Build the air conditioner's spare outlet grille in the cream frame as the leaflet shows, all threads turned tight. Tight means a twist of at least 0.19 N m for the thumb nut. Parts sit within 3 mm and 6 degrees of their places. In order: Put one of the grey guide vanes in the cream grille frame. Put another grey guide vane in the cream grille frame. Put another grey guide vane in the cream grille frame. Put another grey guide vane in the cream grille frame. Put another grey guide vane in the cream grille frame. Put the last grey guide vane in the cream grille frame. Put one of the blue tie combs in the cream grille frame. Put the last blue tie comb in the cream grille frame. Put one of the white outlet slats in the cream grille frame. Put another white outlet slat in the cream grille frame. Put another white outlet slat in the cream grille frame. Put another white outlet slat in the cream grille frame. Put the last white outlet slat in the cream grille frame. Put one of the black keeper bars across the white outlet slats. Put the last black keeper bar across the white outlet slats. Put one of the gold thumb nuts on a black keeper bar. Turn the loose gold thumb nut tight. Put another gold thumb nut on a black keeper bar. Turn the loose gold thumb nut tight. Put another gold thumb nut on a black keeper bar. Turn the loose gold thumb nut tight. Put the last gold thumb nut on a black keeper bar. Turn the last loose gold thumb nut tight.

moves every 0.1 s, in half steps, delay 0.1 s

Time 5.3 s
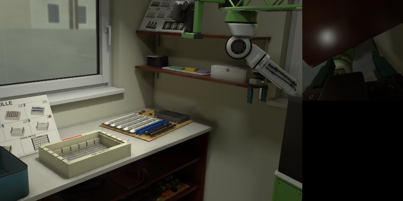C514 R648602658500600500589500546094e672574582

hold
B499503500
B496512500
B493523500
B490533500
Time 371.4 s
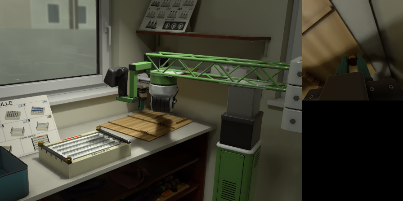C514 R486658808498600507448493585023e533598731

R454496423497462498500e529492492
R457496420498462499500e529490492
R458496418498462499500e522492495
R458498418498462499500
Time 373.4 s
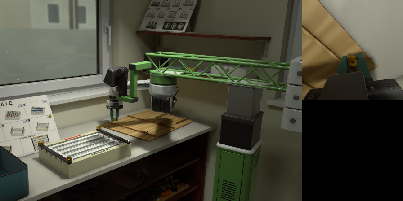C514 R445654720500600502408500461023e531594731

R472500414497462500500e448504505
R473500418497464500500e449500503
R477500426498466499500
R483500441498474499500
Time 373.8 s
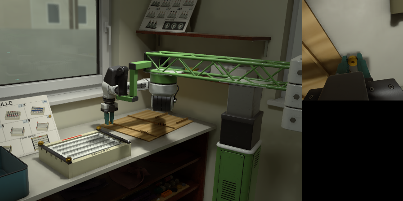C514 R439654702500600501422500437023e520594732

R488498460500484500500
R495500481499492502500
hold
hold
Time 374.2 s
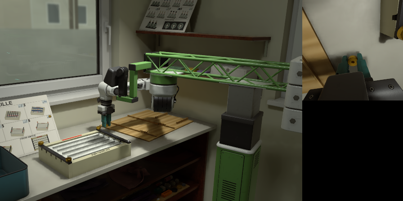C514 R437654693500600500432500427023e514594732

hold
B497500500
B488501500
B476502500
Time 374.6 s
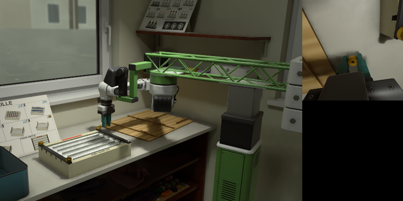C514 R437654693500600500432500427023e514594732

B464504500
B454505500
B446505500
B440505500
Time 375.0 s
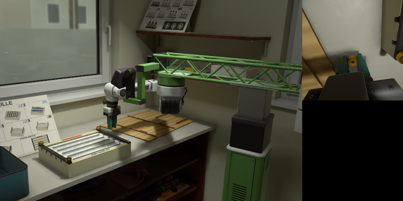C514 R448654684500600500432500427023e526594722

B437505499
B438506499
B441506500
B446505500
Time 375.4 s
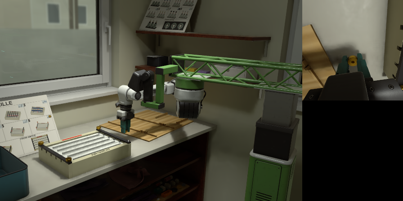C514 R467654669499600500431500427023e547594706

B454504500
B465503500
B476502500
B488501500
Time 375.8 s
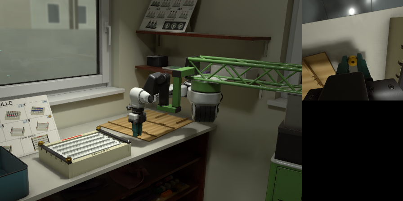C514 R485654654499600500431500427023e563594693

hold
hold
hold
hold
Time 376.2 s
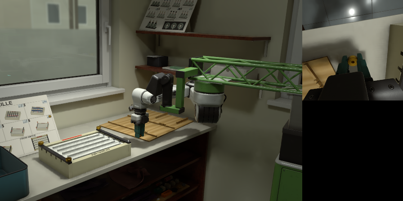C514 R488654653499600500431500427023e565594691

R494492488500494500500
R488482473500486500500
R479468453500476500500e453476496
R468458437500470500500e437468493
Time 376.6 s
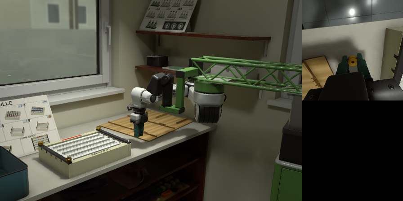C514 R486652649499600500437500423023e562593691

R462454426500464500500e423466488
R460458422500462500500
R462470419500462500500
R467486423500466500500
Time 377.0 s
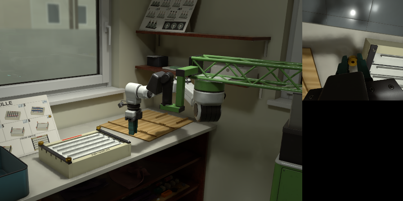C514 R478643633499600500459500409023e547587688

R477504439500476500500
R488514460500484500500
R496512479
hold
